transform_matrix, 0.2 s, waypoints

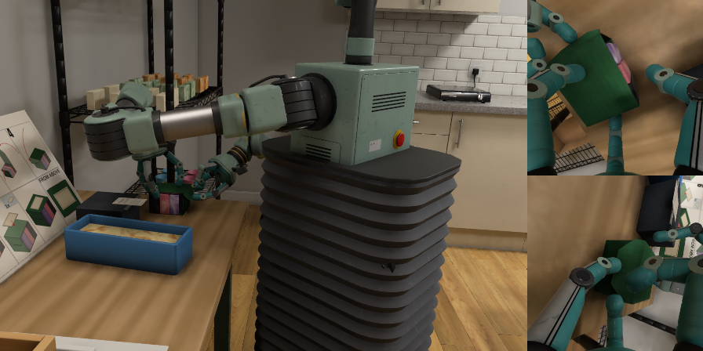R 365 207 824, 6 85 -52, 71 33 62, 10, tips 0 0 147, 16 10 108, -17 9 108. L 416 283 847, -22 -17 -96, -62 78 0, 76, tips 0 46 146, 39 -23 146, -41 -23 146. Base. Camera -595 983 1258, 65 -70 -29, -73 -69 4
right matrix: -0.704 0.708 0.057 0.365 0.401 0.330 0.855 0.207 0.586 0.624 -0.516 0.824; gripper: 0.010; thumb: 0.000 0.000 0.147; index: 0.016 0.010 0.108; middle: -0.017 0.009 0.108
left matrix: -0.752 -0.621 -0.221 0.416 -0.596 0.784 -0.173 0.283 0.281 0.001 -0.960 0.847; gripper: 0.076; thumb: 0.000 0.046 0.146; index: 0.039 -0.023 0.146; middle: -0.041 -0.023 0.146
base: 0.000 0.000 0.000

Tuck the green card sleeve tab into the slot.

right matrix: -0.708 0.704 0.051 0.366 0.394 0.335 0.856 0.208 0.586 0.626 -0.515 0.827; gripper: 0.009; thumb: 0.000 0.000 0.146; index: 0.016 0.011 0.109
left matrix: -0.754 -0.621 -0.213 0.416 -0.598 0.784 -0.167 0.283 0.271 0.001 -0.963 0.847; index: 0.039 -0.024 0.146; middle: -0.039 -0.023 0.146
